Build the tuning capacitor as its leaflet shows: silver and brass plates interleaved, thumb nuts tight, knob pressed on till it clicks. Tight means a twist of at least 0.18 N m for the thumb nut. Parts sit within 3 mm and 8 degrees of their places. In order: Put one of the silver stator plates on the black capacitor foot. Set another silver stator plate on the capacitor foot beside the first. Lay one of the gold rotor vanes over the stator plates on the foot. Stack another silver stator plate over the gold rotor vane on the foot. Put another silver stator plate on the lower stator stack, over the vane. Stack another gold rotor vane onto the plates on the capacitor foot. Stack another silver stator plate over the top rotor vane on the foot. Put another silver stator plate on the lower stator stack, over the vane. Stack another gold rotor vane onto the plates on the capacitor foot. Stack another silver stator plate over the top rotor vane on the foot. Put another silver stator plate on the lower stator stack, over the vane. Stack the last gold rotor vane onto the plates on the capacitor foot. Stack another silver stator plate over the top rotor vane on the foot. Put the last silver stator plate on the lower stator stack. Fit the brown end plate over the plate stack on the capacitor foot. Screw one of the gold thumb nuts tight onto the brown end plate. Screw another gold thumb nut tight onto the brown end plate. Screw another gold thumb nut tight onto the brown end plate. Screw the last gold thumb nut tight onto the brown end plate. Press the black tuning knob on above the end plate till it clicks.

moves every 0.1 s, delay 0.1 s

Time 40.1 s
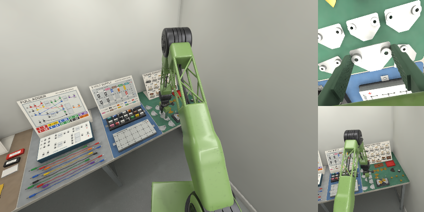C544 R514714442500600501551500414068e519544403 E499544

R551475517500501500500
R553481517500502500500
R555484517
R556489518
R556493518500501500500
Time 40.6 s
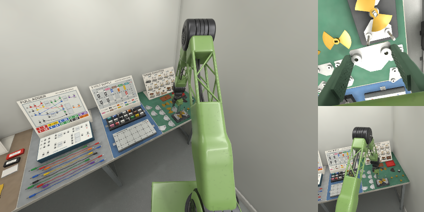C544 R542702451500600500549500413068e542535400 E499544

R552498517
R545502514
R531507510
R518510506
R507507503
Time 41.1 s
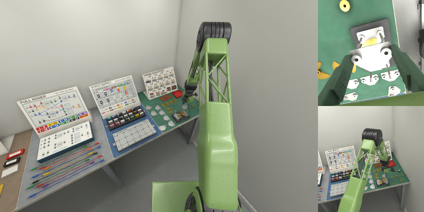C544 R564703458499600500549500413068e560538402 E499544

hold
hold
hold
R500505499500501500500
R500510499
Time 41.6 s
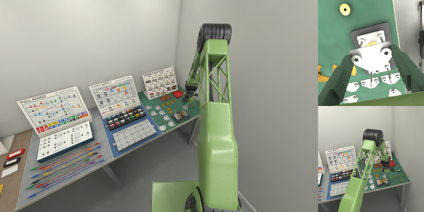C544 R566705459500600500548500413068e561540403 E499544

R500511500500501500500
R500508501
R500506500
R500509500
R500516500
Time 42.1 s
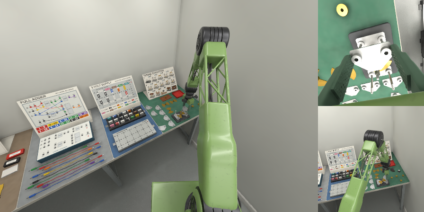C544 R566709459500600500547500412068e561543405 E499544

R500523500
R500526500
R500524500
R500518500
R500511500
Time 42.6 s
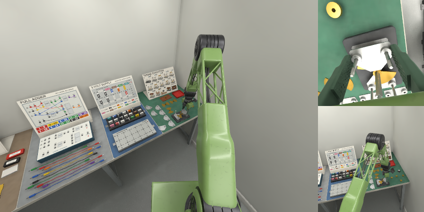C544 R566721459500600500547500412068e562552410 E499544

hold
R500501500
hold
hold
R500500500
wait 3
R500500500500500500510
R500500500500500500508
hold
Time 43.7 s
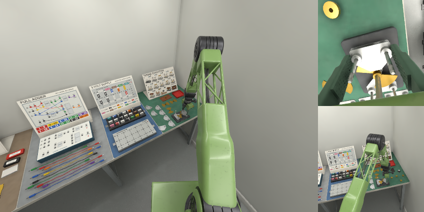C544 R566723459500600500547500412073e562554411 E499544

hold
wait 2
R500492500
R500481500
R499467499
R496458498
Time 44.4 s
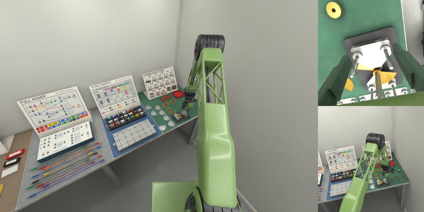C544 R566719459500600500547500412076e562551410 E499544

R487457491500498500500
R476463483500493500500
R463478475500481499500
R454493469500470499500
R450507467499464500500
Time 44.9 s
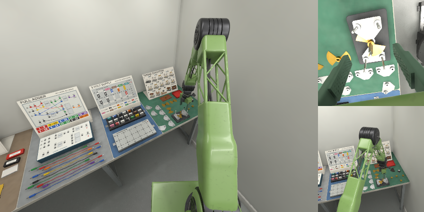C544 R556700452500600501559500419076e554534399 E499544

R451514467499461500500
R452519467500460500500
R452522467500461500500
R453525468499461500500
R454527469499462500500
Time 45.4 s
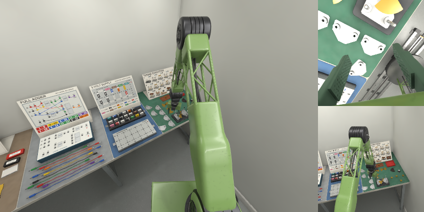C544 R530708433500600501598500479076e533534398 E499544

R457528471500469500500
R462526473500478500500
R472522481500488500500
R482515489
R492507494
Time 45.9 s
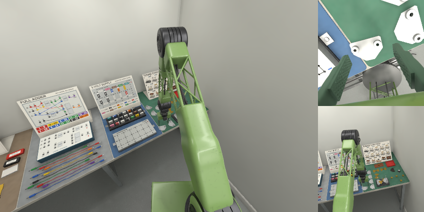C544 R509722419500600500596499529076e513544401 E499544

hold
hold
hold
R501507501
R501513503
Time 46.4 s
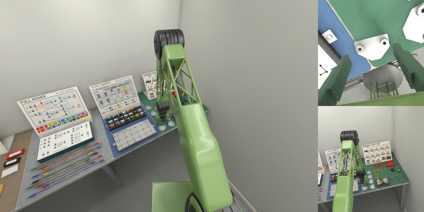C544 R507723417500600500596500529076e510545402 E499544

R501517503
R501516502500500500500
R500513501
R500508501
R500504500
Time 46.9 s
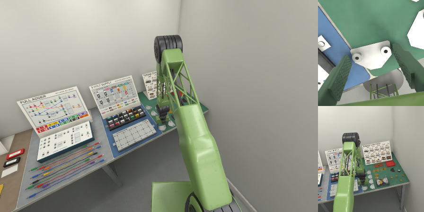C544 R507731418500600500596500529076e510553406 E499544

hold
hold
R500500499500500500486
hold
R500500500
